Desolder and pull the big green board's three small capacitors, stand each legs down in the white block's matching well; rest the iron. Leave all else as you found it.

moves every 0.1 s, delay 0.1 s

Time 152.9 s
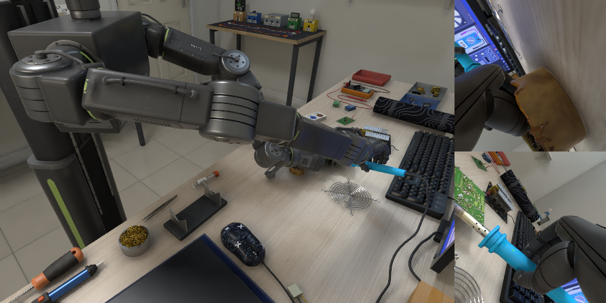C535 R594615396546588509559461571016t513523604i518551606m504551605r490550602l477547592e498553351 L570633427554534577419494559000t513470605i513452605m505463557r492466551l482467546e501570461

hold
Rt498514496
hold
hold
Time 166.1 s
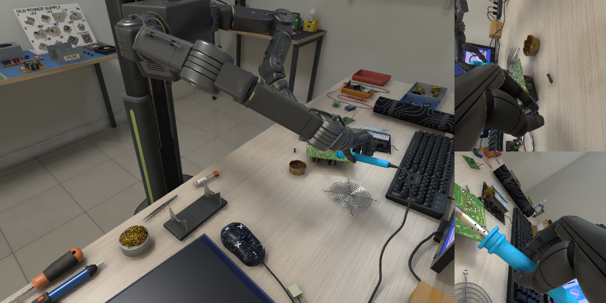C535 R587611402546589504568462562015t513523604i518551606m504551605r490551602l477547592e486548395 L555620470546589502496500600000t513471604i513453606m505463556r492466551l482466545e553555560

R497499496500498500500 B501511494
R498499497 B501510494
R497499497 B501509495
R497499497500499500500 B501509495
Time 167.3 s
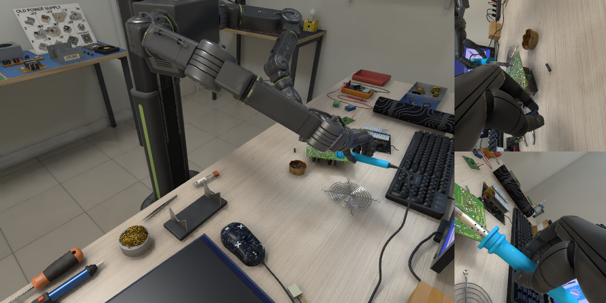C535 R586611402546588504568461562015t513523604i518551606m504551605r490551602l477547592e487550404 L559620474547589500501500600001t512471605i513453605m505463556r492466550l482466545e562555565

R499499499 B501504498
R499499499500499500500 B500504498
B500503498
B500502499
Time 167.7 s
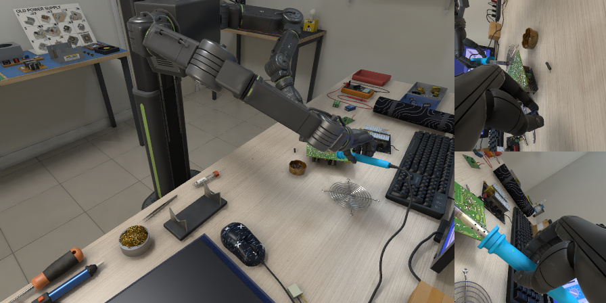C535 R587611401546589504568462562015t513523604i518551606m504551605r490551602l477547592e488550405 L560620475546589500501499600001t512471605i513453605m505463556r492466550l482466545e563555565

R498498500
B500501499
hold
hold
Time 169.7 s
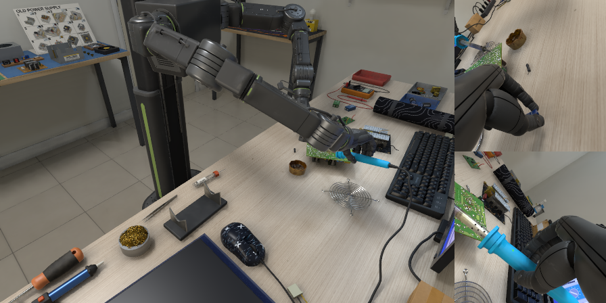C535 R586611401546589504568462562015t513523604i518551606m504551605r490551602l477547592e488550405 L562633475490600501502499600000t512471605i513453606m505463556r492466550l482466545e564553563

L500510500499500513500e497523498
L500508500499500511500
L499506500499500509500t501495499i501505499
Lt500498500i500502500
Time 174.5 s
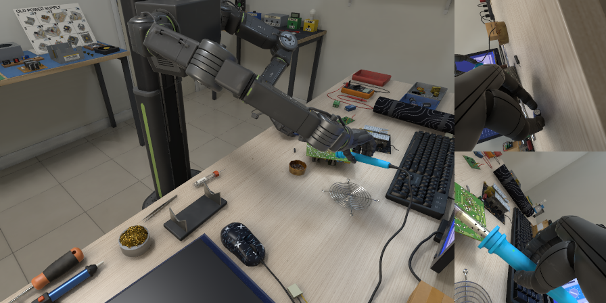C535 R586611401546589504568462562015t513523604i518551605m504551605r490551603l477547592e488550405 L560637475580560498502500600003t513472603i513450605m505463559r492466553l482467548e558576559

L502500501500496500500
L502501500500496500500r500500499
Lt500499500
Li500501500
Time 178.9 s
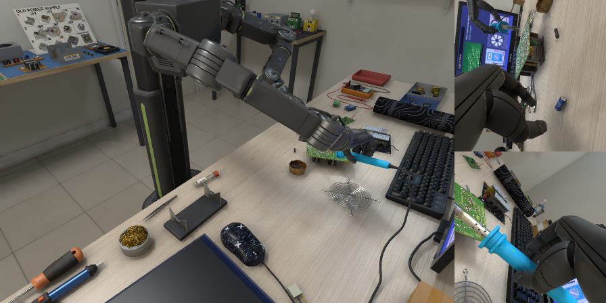C535 R586611401546589504568462562015t513523604i517551605m504551605r489551603l477547592e488550405 L566628480563578500480516597012t513479604i513443605m505463562r492465555l482466548e558573570

L490508493513514483500e503500480
L491507493512512485500l501501501e503499481
L492506494510510487500
L495504496506507491500
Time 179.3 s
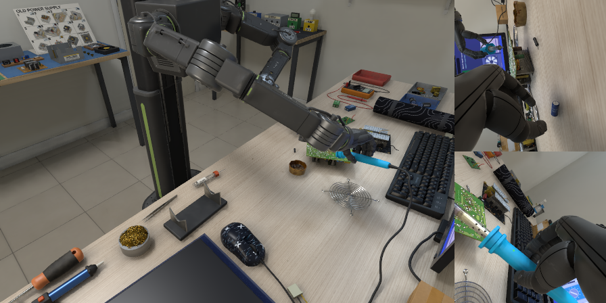C535 R586611401546589504568462562015t513523604i517551605m504551605r489551603l477547592e488550405 L564630478575566500494506600012t513478604i513443605m505463562r492466555l482467549e559574566

hold
hold
hold
L499499501
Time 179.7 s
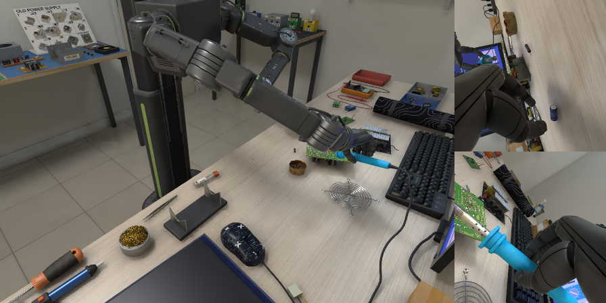C535 R586611401546589504568462562015t513523604i517551605m504551605r489551603l477547592e488550405 L563631477580560499501501600012t513478604i513443605m505463562r492466555l483467550e559574563

hold
Li500499500
Rt498514496i500492497r500498499 L500500501t500499500i499500500
L500503501501500500500t500494499i500504499m500500499r500500499l500500499
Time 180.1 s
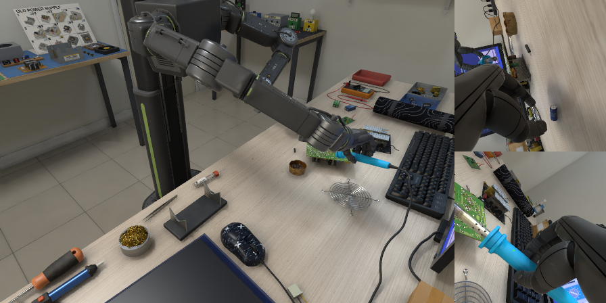C535 R586611401546589504568462562015t513523604i517551605m504551605r489551603l477547592e488550405 L563631477580560499501501600012t513478604i513443605m505463562r492466555l483467550e559574563

L501506501t500497500i500501500m500500501r499500500l499500500
L502509500t500497500i500502500m499500500
L503511500t500497499i500503499m500500498r500499498l500499499
L503512501t501500500i500499500m500500501r500499500l501500500
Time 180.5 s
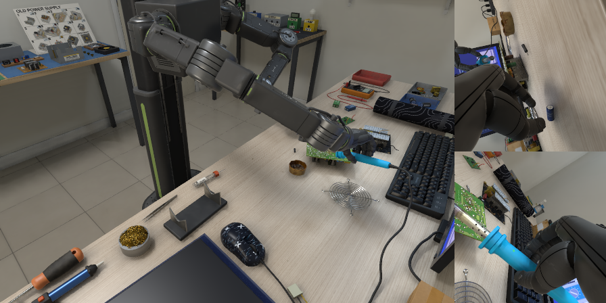C535 R586611401546589504568462562016t512523604i517551605m504551605r489551602l477547592e488550405 L564633477580560500501500600008t513475604i513444605m505464562r491467555l482467550e558575563

L502511501t500496499i500503499m500500499r500500499l501500499
L502509501t500502501i500499501m500500502r500500501l500500501
Lt500499500m500499500
L501503501t500498500i500502500m500500498r500500499l500500499
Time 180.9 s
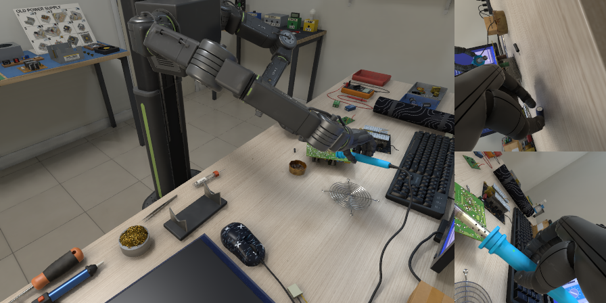C535 R586611401546589504568462562016t512523604i517551605m504551605r489551602l477547592e488550405 L565637477580560500501500600005t513473604i513446605m505464562r492466555l482467549e558576563

Lt500501500i500501500m500500501r500500501l500500501
Lt500503500i499500500m500500501
Li500499501r500500501
Lt500503501
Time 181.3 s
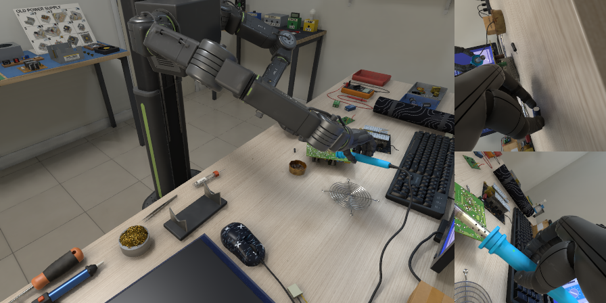C535 R586611401546589504568462562016t512523604i517551605m504551605r489551602l477547592e488550405 L565637477580560500501500600005t513473604i513446605m505464562r492466555l482467550e558577563

Lt500502501
L499500500500498500500t500498500i500504499l501500499
L499500499500494500500t501494499i501506499m500500498r500500498l501500498
L500500498500488500500t501495499i501505499m500500497
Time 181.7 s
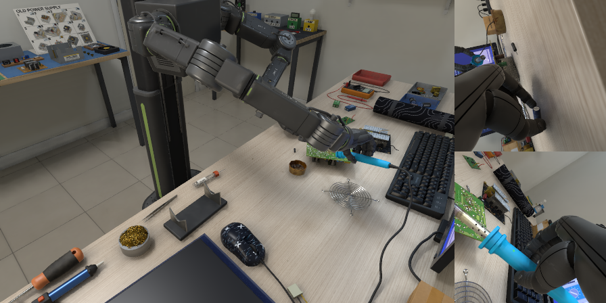C535 R586611401546589504568462562016t512523604i517551605m504551605r489551602l477547592e488550405 L565637477580560500500500600007t512475605i513447605m505463562r492466556l482467550e557577562

L500500498500483500500i500502499r500500498l500500498e496511479
L498500496500482500500t501500500e489523483
L498500497500483499500t500502500i500498500e478539495
L499500499500487499500m500500501l500500501e474542505
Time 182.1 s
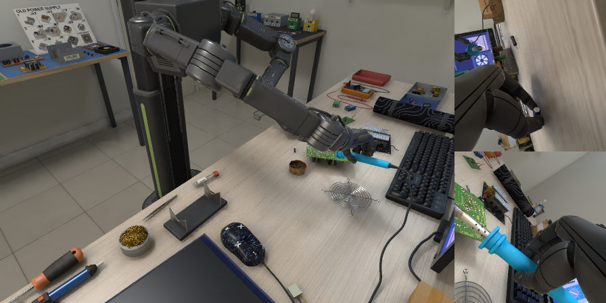C535 R586611401546589504568462562016t512523604i517551605m504551605r489551602l477547592e488550405 L565637477578561513483500599002t513472604i513450604m505463560r492466553l482467548e555583558

L501500502r500500501
L501500503t501500500i500499500
Lt500496500i500504500r500499500
Li501505499m500500498r500499498l500500498
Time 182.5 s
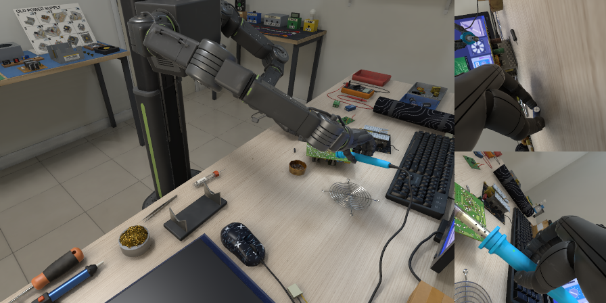C535 R586611401546589504568462562016t512523604i517551605m504551605r489551602l477547592e488550405 L565637477577560520475500597005t513473604i513448605m506463561r492466554l482467549e550590559

L500500501500500500500t501496499i501505499m500500497r500500498
Lt501497499i501505499r500500498
Rt500514496i500492498m500496498 Lm500500498r500500498l500499498
hold
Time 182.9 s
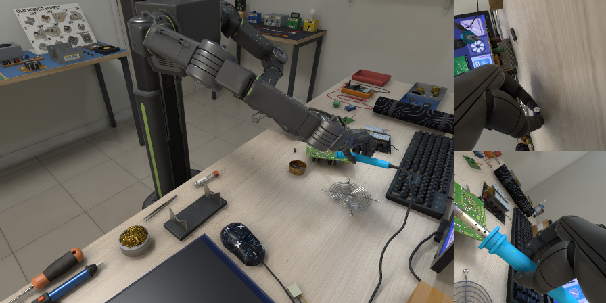C535 R586611401546589504568462562016t512523604i517551605m503551605r489551602l477547592e488550405 L565637477577560520474500597001t513470604i513450605m506463558r492466552l482467547e550591559

Lt500498500
Lm500500499
Li501505499
Lt500497499
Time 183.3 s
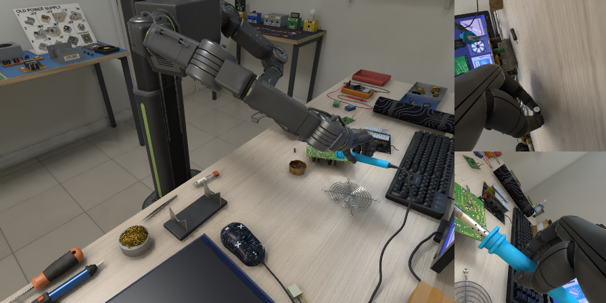C535 R586611401546589504568462562016t513523604i518551606m503551605r489551602l477547592e488550405 L565637477577560520474500597001t513470604i513451605m506463557r492466551l482466546e550591559

Lt500496499
Li501506498
L500497501499499502500
L501492502496498504500
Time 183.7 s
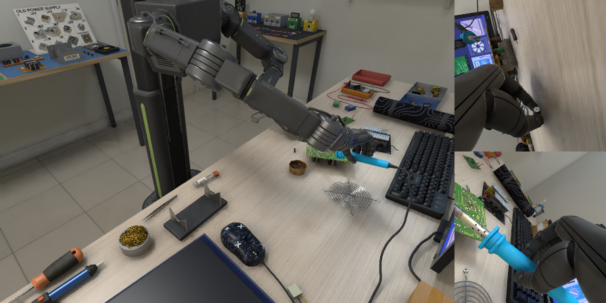C535 R586611401546589504568462562016t513523604i518551606m503551605r489551602l477547592e488550405 L565637477577560520474500597000t513470604i513451605m506463556r492466551l482466546e550591559

L501483501493495507500e497503509
L501475501489493510500i501504499e493508513
L503472503487491512500e492509516
L505474507486491514500
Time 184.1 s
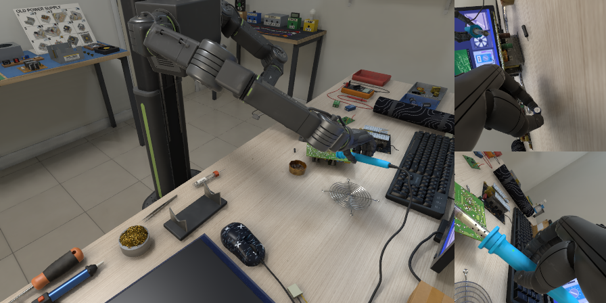C535 R586611401546589504568462562016t513523604i518551606m503551605r489551602l477547592e488550405 L565633477572566520470504595000t512470604i514452605m506463556r492466551l482466546e549591561

L509479511485490515500
L512485514484490515500
L514489517483489515500
L515492519483489516500
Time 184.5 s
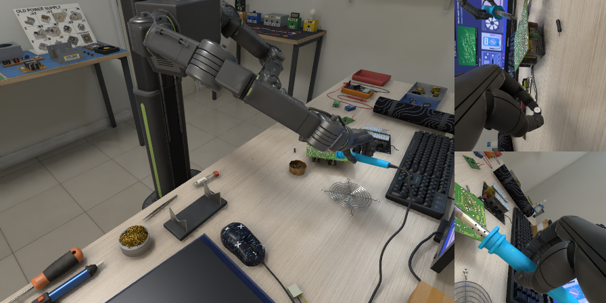C535 R586611401546589504568462562016t513523604i518551606m503551605r489551602l477547592e488550405 L568627480557581514457515589000t512470604i514451605m506463556r492466551l482466546e548591570

L516494520483488516500
L516495520483488516500
L516496521483488516500
L516495521483489516500
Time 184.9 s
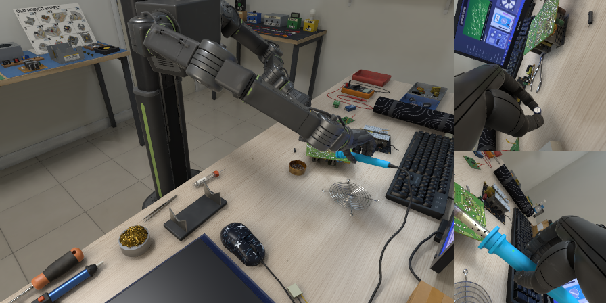C535 R586611401546589504568462562016t513523604i518551606m503551605r489551602l477547592e488550405 L572625485542591505445521581000t512470604i514452605m506463556r492466551l482466546e547590577

L516495521483489516500
L517495521483489516500
L517496521483489516500
L516496521483489516500e495485526
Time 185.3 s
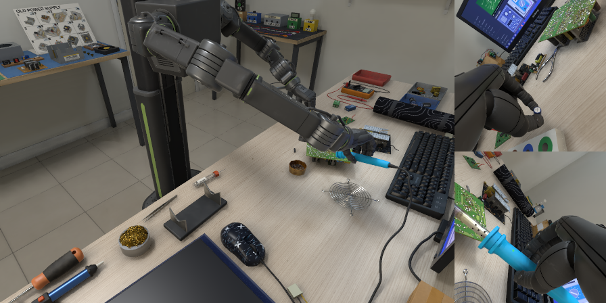C535 R586611401546589504568462562016t513523604i518551606m503551605r489551602l477547592e488550405 L576624491525596491432524569000t512470604i514452605m506463556r492466551l482466546e545587587

L516496521483489517500t502497499i500504499m500500501
L516496521483489517500
L515498521483489517500
L515498520483489516500
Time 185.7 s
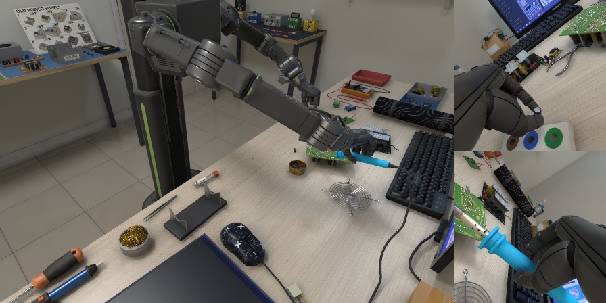C535 R586611401546589504568462562016t513523604i518551606m503551605r489551602l477547592e488550405 L582623498508596473418521554001t514470604i513452605m506463557r492466551l482466546e542581597

L513500518483489516500
L511503515484489515500
L507509512485489515500
L504512507485490514500t499496499
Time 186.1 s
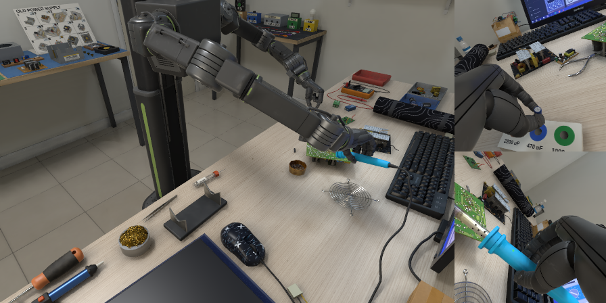C535 R586611401546589504568462562016t513523604i518551606m503551605r489551602l477547592e488550405 L586623503495590456410515540001t514471604i513452605m506463557r492466551l482466546e539579602

L502514505487491512500
L501513503489493510500
L500510502493495507500
L499505501496497504500
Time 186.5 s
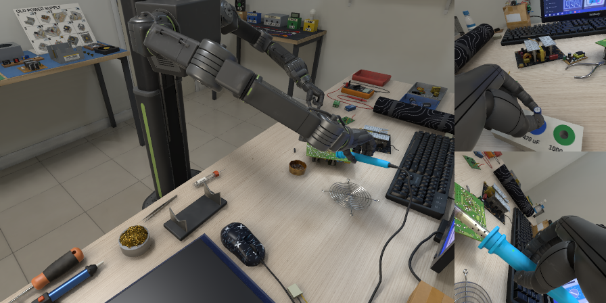C535 R586611401546589504568462562016t513523604i518551606m503551605r489551602l477547592e488550405 L586627504489582444405508530000t513470604i513452605m506463557r492466551l482466546e538580603

hold
hold
hold
L499499500
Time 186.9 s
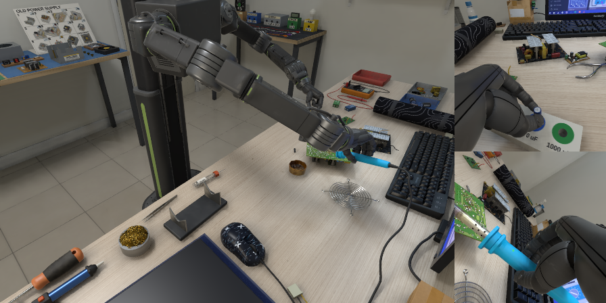C535 R586611401546589504568462562016t513523604i518551606m503551605r489551602l477547592e488550405 L586629504488580441404505528000t513470604i513452605m506463557r492466551l482466546e537581603

hold
L500500501500500501500
L501501502500500502500
L502502502501500502500
